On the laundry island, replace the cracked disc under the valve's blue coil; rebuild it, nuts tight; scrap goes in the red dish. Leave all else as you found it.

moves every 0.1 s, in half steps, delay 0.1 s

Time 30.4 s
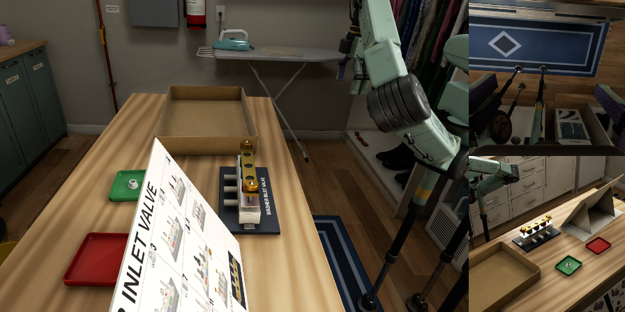C530 R588568471500600500492500600120e584550392

hold
R500494500
R500480500e500482500
R500464500e500464500
R500452500e500454500
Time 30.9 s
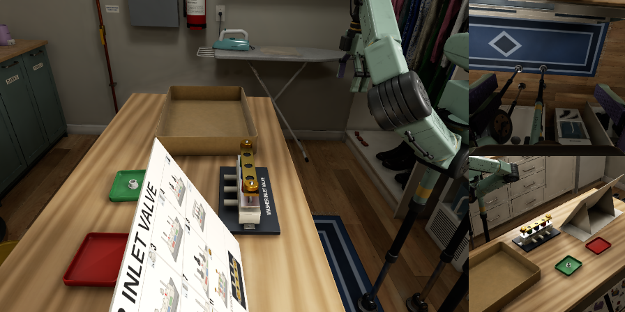C530 R588565471500600500492500600120e584549392

R500452500e502454501
R500460500e500458500
R500470500e498464496
hold
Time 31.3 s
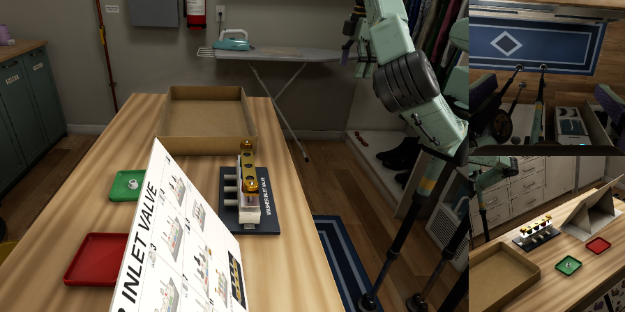C530 R588555471500600500492500600120e584539393

hold
hold
hold
hold
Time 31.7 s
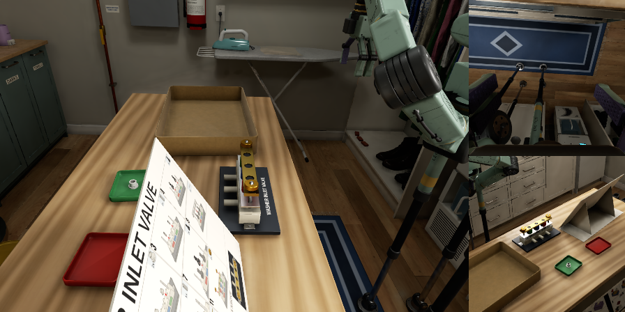C530 R588555471500600500492500600120e584537392

B501499500
B507495499
B518488497
B529481494
B539474493
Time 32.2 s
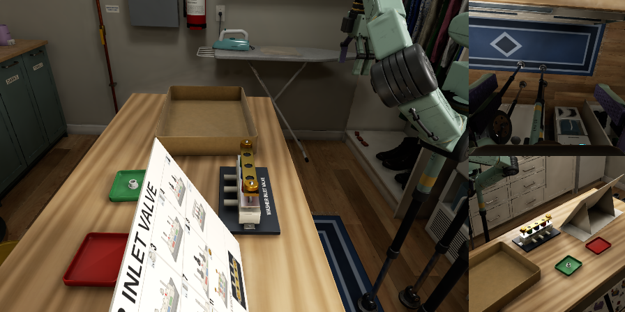C530 R587554472500600500492500600120e580537394

B547468492
B551465491
B553464490
B553464490
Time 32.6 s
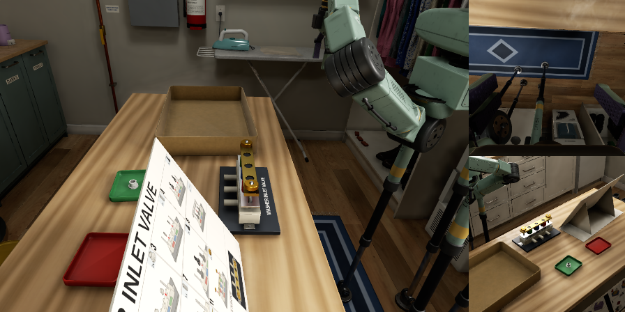C530 R567555487500600500494500600120e560537408

B550466491
B543470492
B535476493
B526482495
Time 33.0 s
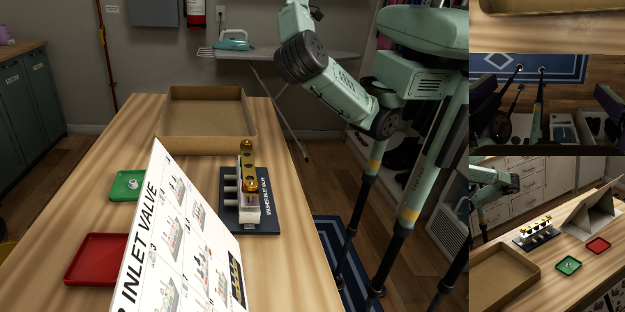C530 R545555504500600500497500600120e537537425

B516489497
hold
hold
hold
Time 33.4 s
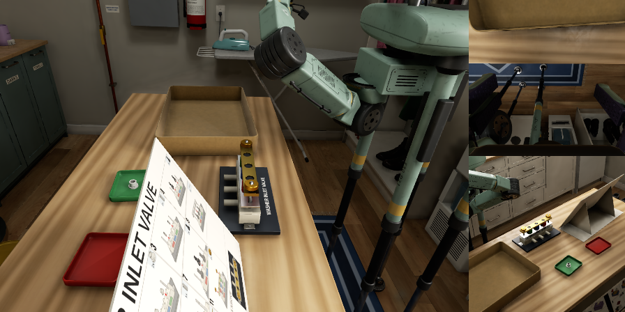C530 R538555510500600500498500600120e529537432

hold
hold
hold
hold
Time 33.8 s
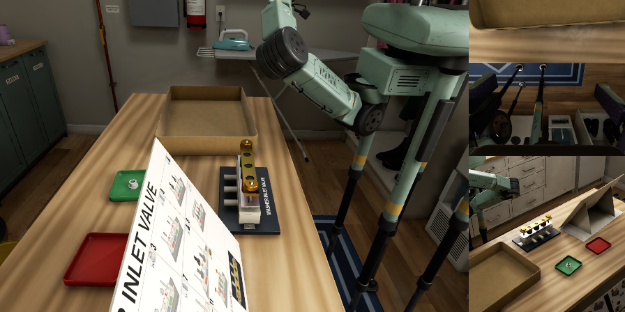C530 R539555510500600500498500600120e529537431

R494506481500504500460e504506481
R488514459500506500460e512514457
R477522432500508500460e524522429
R471528413500512500460e539528412
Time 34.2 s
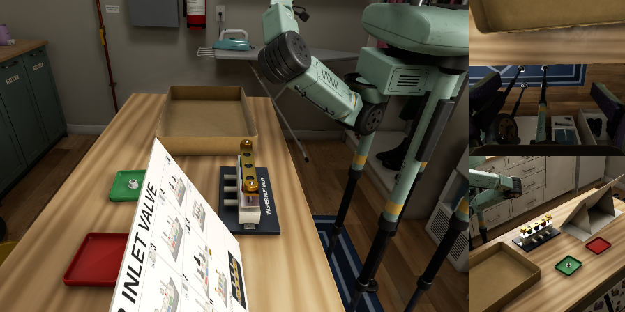C530 R537557504500600500501500600109e530539427

R470530402500512500460e550530403
R468530398500512500460e561528406
R468530398498512499460e566526412
R468532398497512500462e571528418
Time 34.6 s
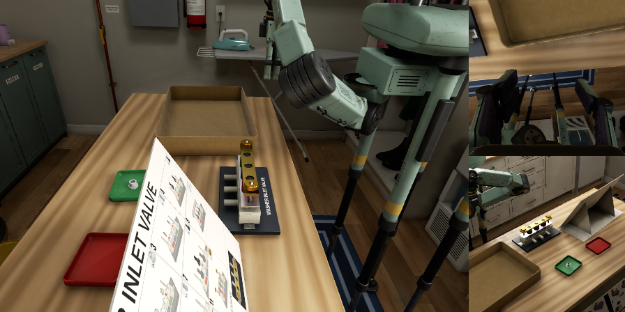C530 R531563484500600501510499600073e540545407

R468532398497512500500e574526428
R468532398499512502500e576526436
R468530401500512500500e572528444
R466532399499512502500e573522454
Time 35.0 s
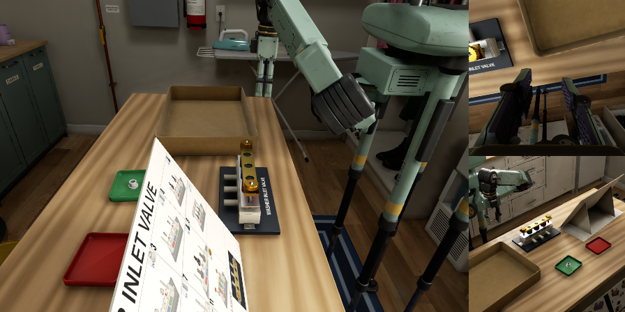C530 R524570462500600501519499598040e556552391

R467532402497512500500e578508463
R468534401497512500500e588492470
R468534403499510502500e582488478
R469534406499510502500e560504482
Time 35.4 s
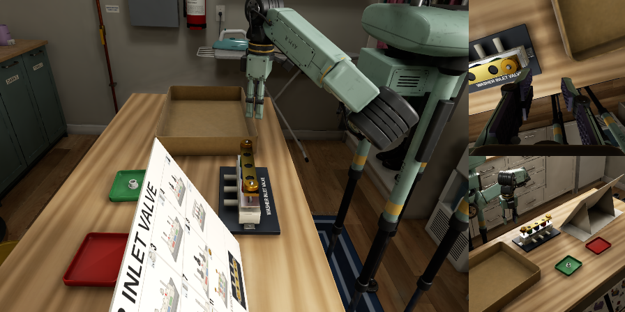C530 R517577441500600500528500596040e573554383

R475530425499510502500e541506488
R483526451499508502500e531496495
R492514477e520490500
hold
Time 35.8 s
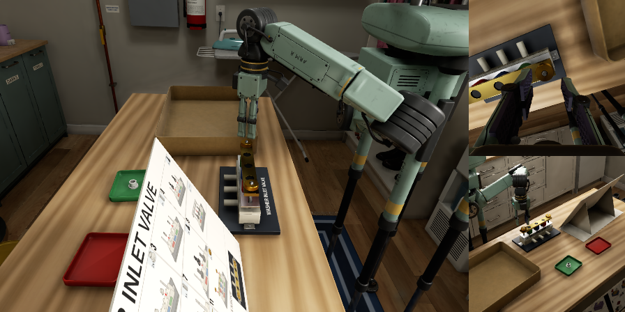C530 R513583427500600500533499594040e583555380

hold
hold
R500500500
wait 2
R494506501
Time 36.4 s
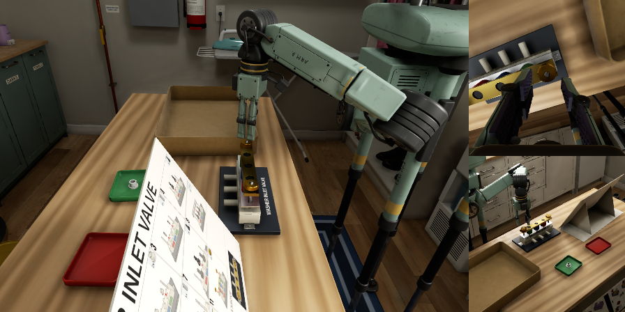C530 R513583427500600500533500594040e584554380

R493514503
R493528503
R497536500500502500500
R500534500
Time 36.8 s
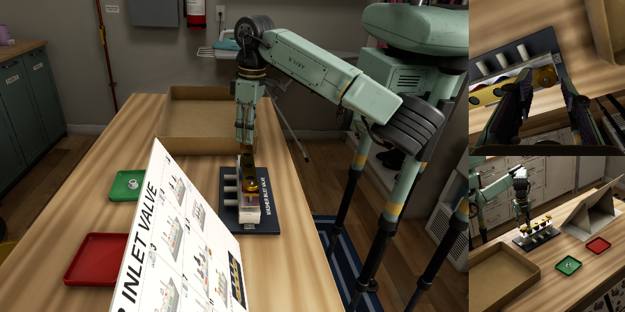C530 R512587427500600500533500594040e583555380

R502526501
R500514500
hold
hold
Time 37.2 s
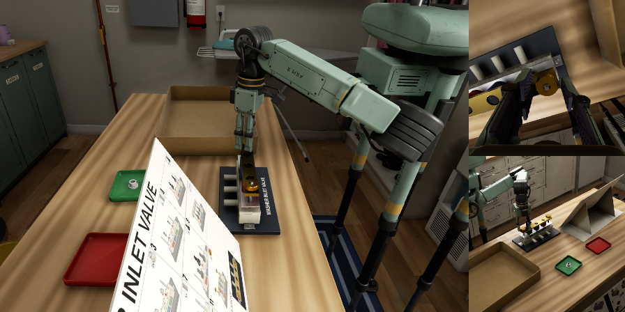C530 R512592427500600500534500594040e583559379

R500500500500500500483
hold
hold
hold
hold
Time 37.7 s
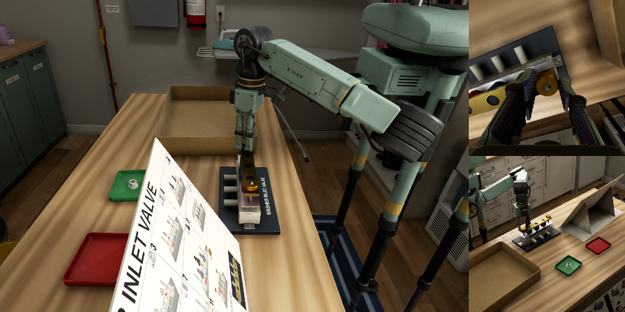C530 R512592427500600500534500594033e583559378

hold
R500500500500492500500
R500500500500454500495e514472508
R500500500500414500500
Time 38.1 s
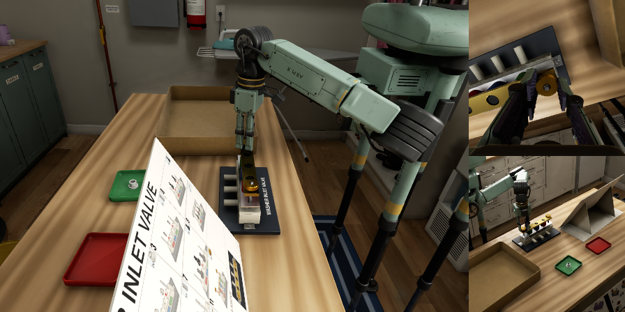C530 R512592427500600500532500595027e583559379

R500500500500392500500
R500500500500388500500e513472509
R500500500500388500500e505484506
R500500500500390500500e500494503
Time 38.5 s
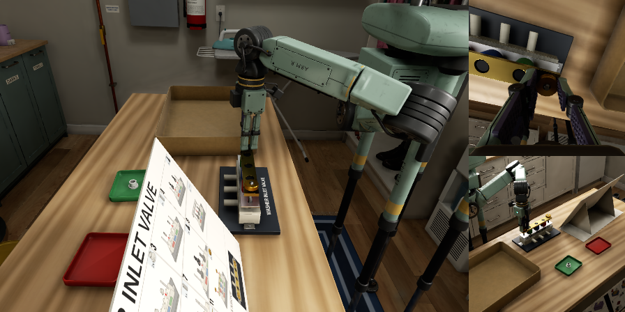C530 R512592427500600500462500593027e588550381

R500500500500388500500e497506498
R500500500500390500500e498502499
R500500500500390500500e502498501
R500500500500386500500e502498501
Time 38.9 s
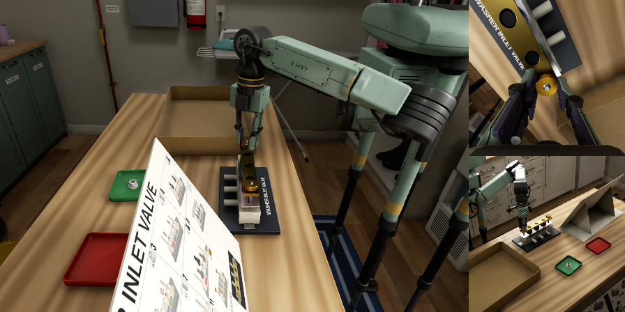C530 R512592427500600500407500538027e587550381

R500500500500386500500e500500500
R500500500500386500500e498502499
R500500500500388500500e498504499
R500500500500388500500e504496501
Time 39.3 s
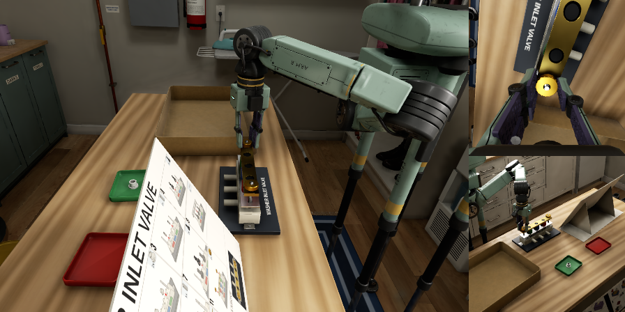C530 R512592427500600500405500468027e588549381

R500500500500386500500e502496501
R500500500499390502500e497506498
R500500500499390502500e500500500
R500500500500388500500e500500500
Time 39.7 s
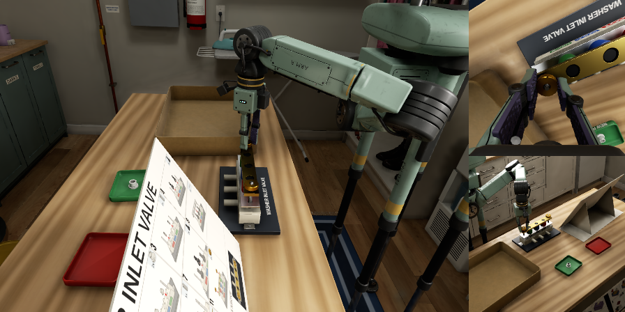C530 R512592427500600500469500405027e588550381

R500500500500388500500e497506498
R500500500500390500500e500500500
R500500500500388500500e500500500
R500500500500388500500e502494504
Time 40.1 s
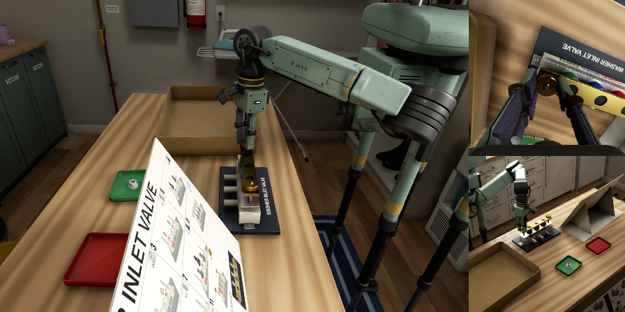C530 R512592427500600500547500412027e588550381

R500500500500386500500e500496503
R500500500500388500500e497506498
R500500500498390499500e497500500
R500500500498390499500e499496502
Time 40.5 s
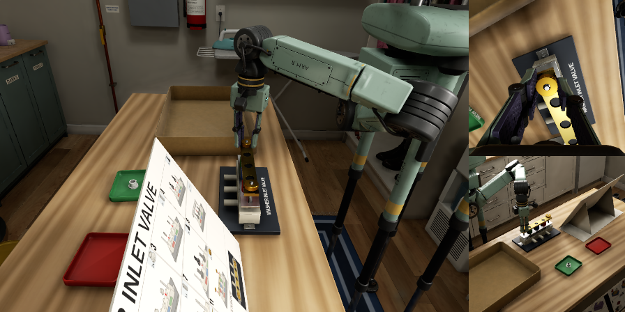C530 R512592427500600500597500475027e588550381

R500500500500390500500e503492502
R500500500500396500510e503494502
R500500500500432500509
hold
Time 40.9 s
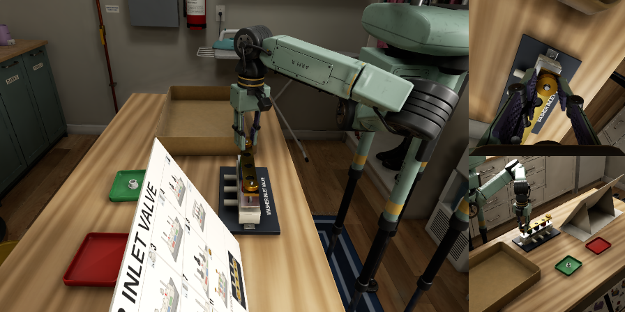C530 R512592427500600500586500551029e588549382

R500498500500496500500
R500500500500508500500
R500500500500546500500e485528489
R500500500500588500500
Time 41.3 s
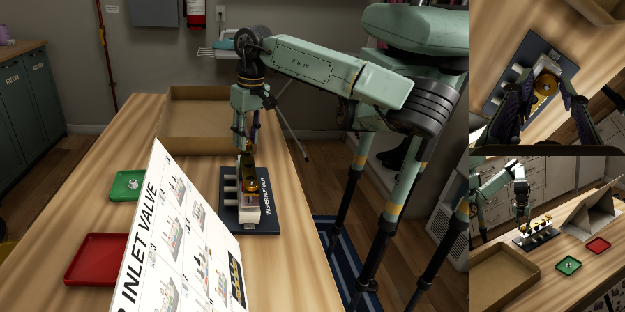C530 R512592427500600500581500559036e588548382

R498500499500612500500e479538488
R500502500500614500500e489520495
R502500501500612500500e497502500
R500500500500614500500e496504499
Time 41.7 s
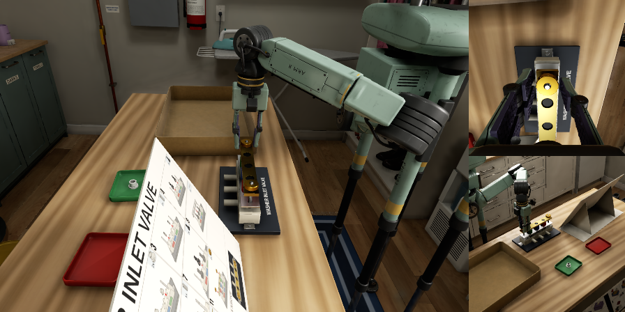C530 R512592427500600500600500491036e585555379

R500500500500616500500e497500500
R500500500500616500500e503492502
R500500500500614500500e502496501
R500500500500614500500e498504499
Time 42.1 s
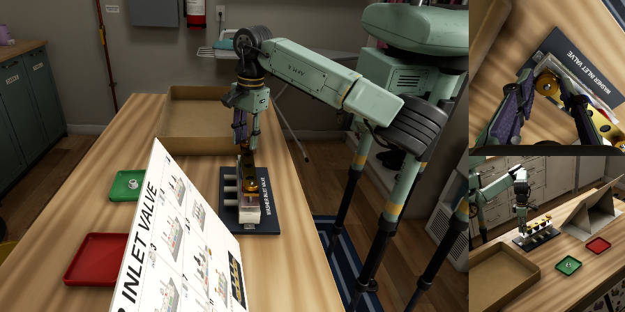C530 R512592427500600500560500420036e585555379

R500500500500614500500e500502500
R500500500500614500500e498504499
R500500500500614500500e500500500
R500500500500614500500e504494501
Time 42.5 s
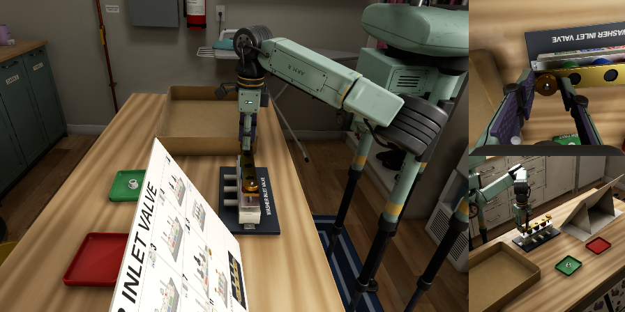C530 R512592427500600500481500402036e584556379

R500500500500614500500e500500500
R500500500500616500500e500498500
R500500500500614500500e498504499
R500500500500614500500e500502500
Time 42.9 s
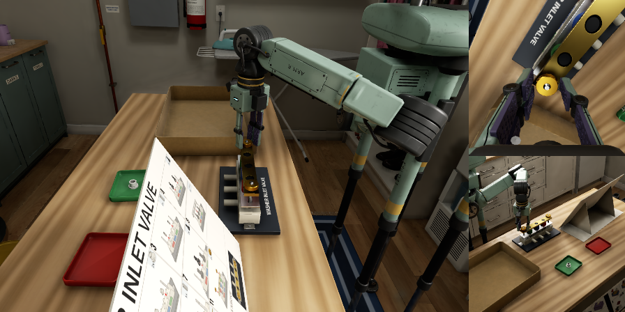C530 R512592427500600500414500448036e584556379

R500500500500616500500e503494502
R500500500500614500500e503498500
R500500500500614500500e498502499
R500500500500614500500e497502500
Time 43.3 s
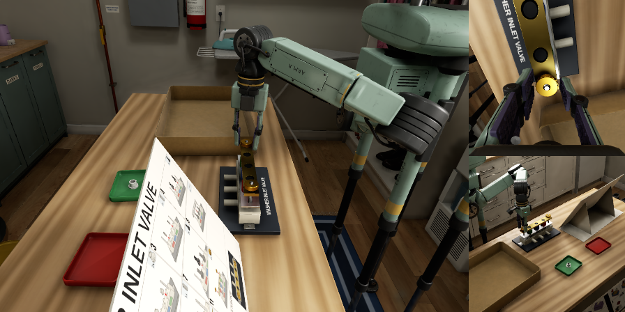C530 R512592427500600500402500519036e585555379

R500500500500612500500e496506499
R500500500500616500500e500500500
R500500500500616500500e502490504
R500500500498608499500e502496501
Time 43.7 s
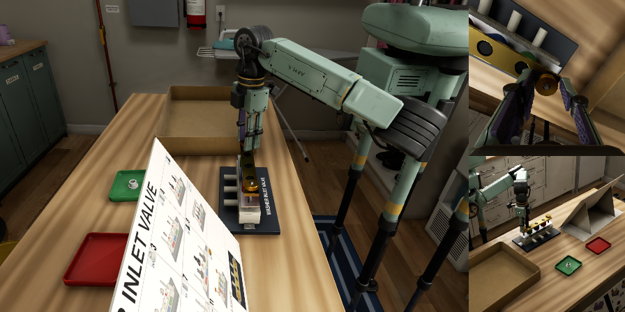C530 R512592427500600500456500590036e584556379

R500500500500568500500
R500500500500528500500
hold
R500500500500500500486
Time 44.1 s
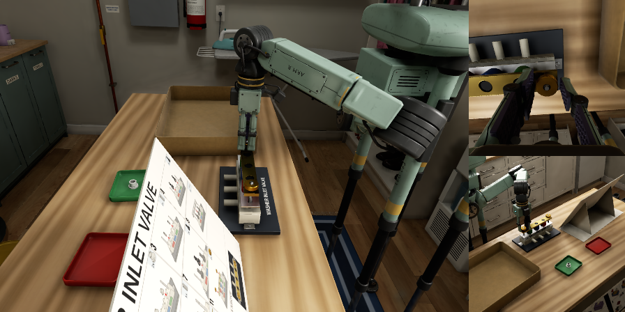C530 R512592427500600500507500600036e584557379

hold
hold
hold
hold
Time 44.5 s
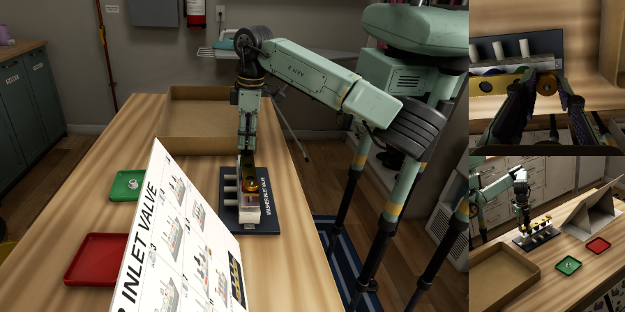C530 R512592427500600500507500600030e584557379

hold
hold
hold
R501500498500454500500e513470509
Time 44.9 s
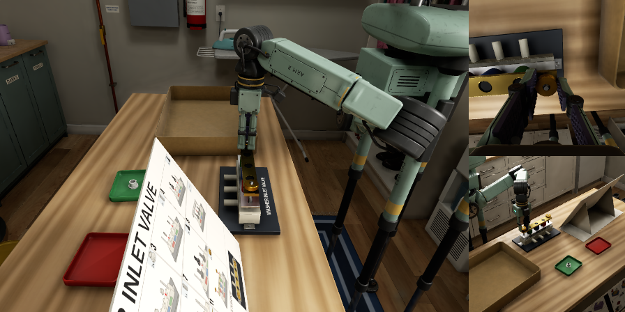C530 R512592427500600500507500600028e584557379

R501500498498406499500
R501500498498384499500e519458514
R501500498500386500500e508484506
R501500498500384500500e502496501
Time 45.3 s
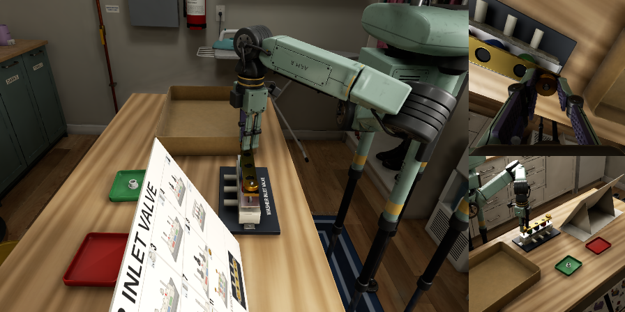C530 R512592427500600500447500585028e587550381

R501500498500384500500e500500500
R501500498500384500500e500502500
R500500500500386500500e500500500
R500500500500382500500e500500500
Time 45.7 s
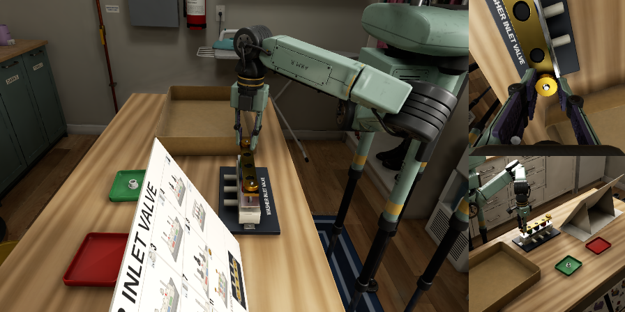C530 R512592427500600500401500517028e588550381

R500500500500386500500e500500500
R500500500500386500500e500502500
R500500500500384500500e500500500
R500500500500388500500e500500500
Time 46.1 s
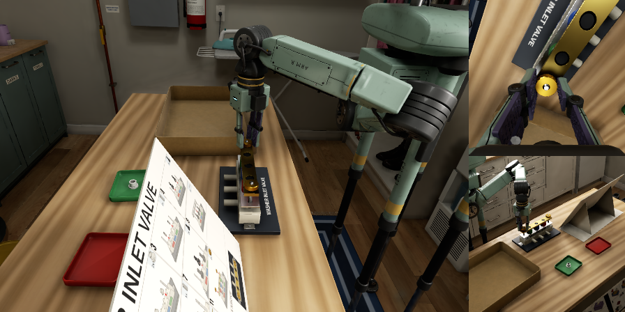C530 R512592427500600500422500438028e588550381

R500500500500386500500e498502499
R500500500500384500500e498502499
R500500500500386500500e500498500
R499500502500384500500e500500500
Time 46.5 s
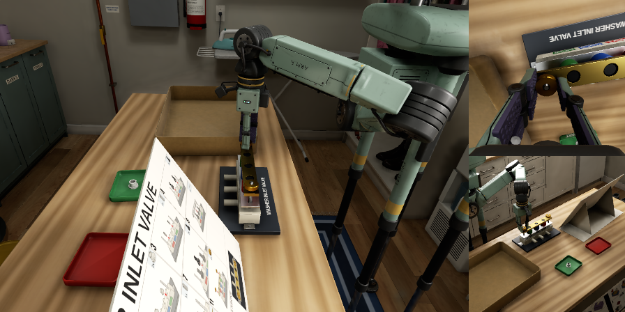C530 R512592427500600500482500402027e588550381

R499500502500386500500e500502500
R499500502500384500500e500500500
R499500502499384502500e500500500
R499500502499386502500e497500500
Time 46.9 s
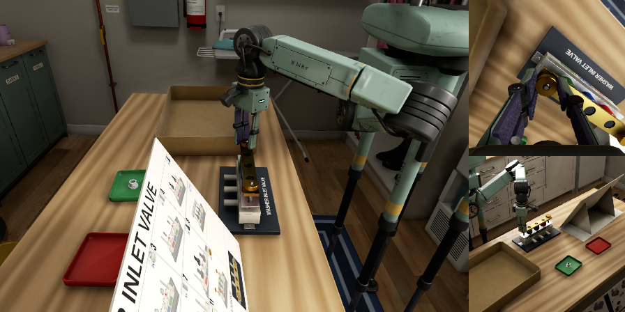C530 R512592427500600500570500429027e588550381

R498500499500388500500e500500500
R498500499500388500500e500500500
R498500499500386500500e500500500
R498500499500384500500e500498500
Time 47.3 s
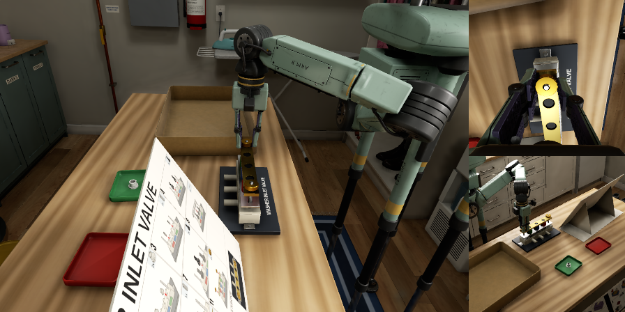C530 R512592427500600500600500503027e588550381

R498500499500392500510e505490504
R498500499500432500508
hold
hold
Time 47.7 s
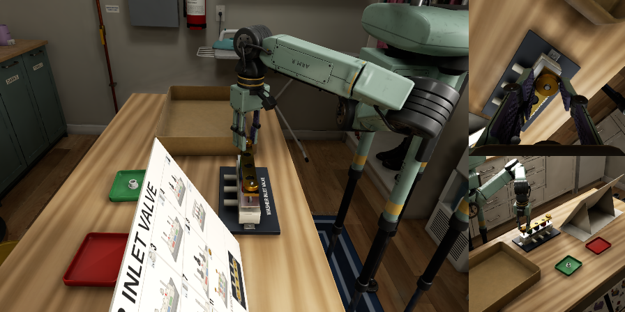C530 R512592427500600500580500561036e588548382

R500500500500508500500
R500500500500546500500
R500500500500588500500e477546484
R500500500500610500500
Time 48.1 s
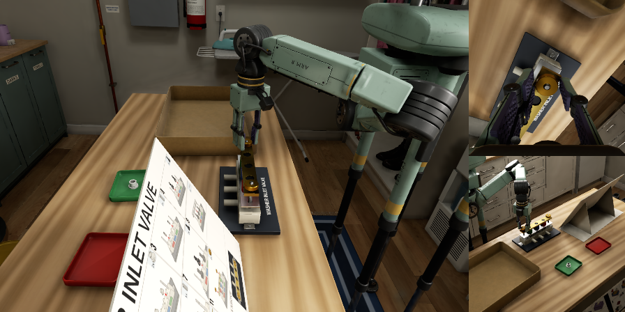C530 R512592427500600500587500549036e588549381

R500500500500614500500e486526492
R500500500500614500500e502494501
R502500501498616499500e502494501
R500500500500612500500e500500500
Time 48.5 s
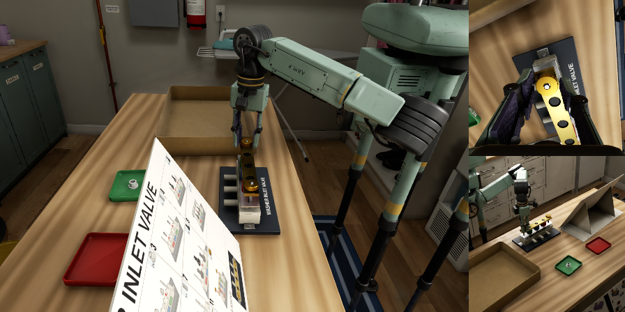C530 R512592427500600500592500461036e585555379

R499500502500614500500e500500500
R500500500500616500500e500506497
R500500500500614500500e500500500
R500500500500616500500e504494501
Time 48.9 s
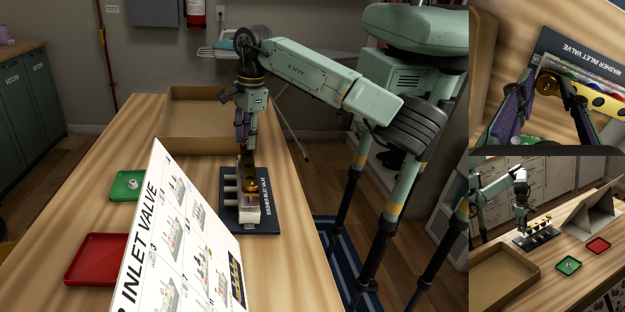C530 R512592427500600500533500405036e584556379

R500500500500614500500e500500500
R500500500500616500500e500500500
R500500500500614500500e498504499
R500500500500614500500e500502500
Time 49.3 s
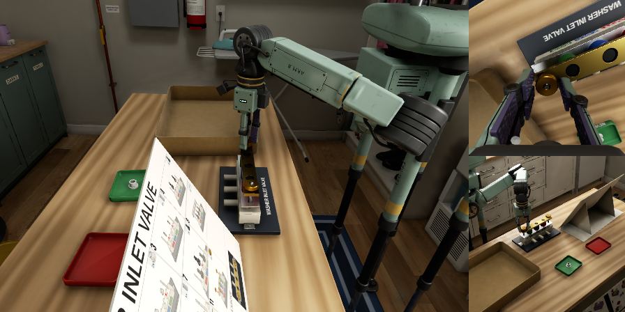C530 R512592427500600500452500413036e584555379

R500500500500614500500e503494502
R500500500500612500500e502498501
R500500500500614500500e498502499
R500500500501614498500e498502499
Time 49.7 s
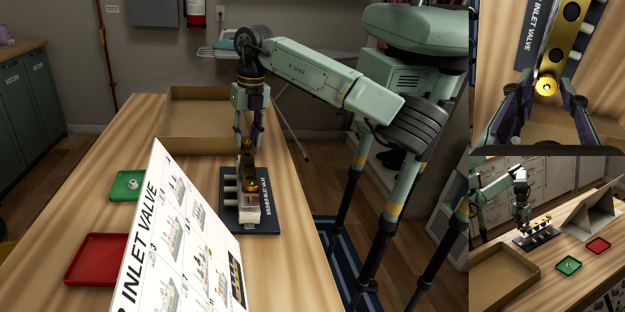C530 R512592427500600500403500476036e585555380

R500500500500616500500e500500500
R500500500500614500500e502496501
R500500500500614500500e502496501
R500500500500614500500e497502500
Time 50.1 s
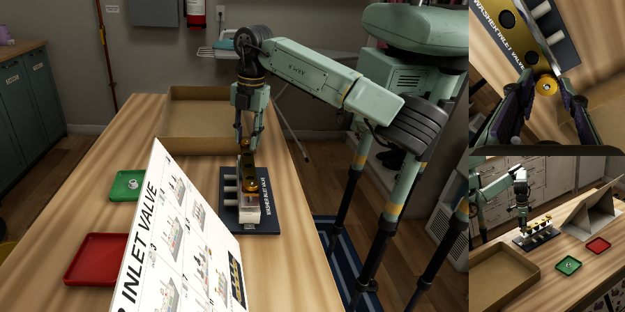C530 R512592427500600500418500557036e585555379

R500500500500616500500e500502500
R500500500500612500500e496504499
R500500500500608500500e500500500
R500500500500568500500
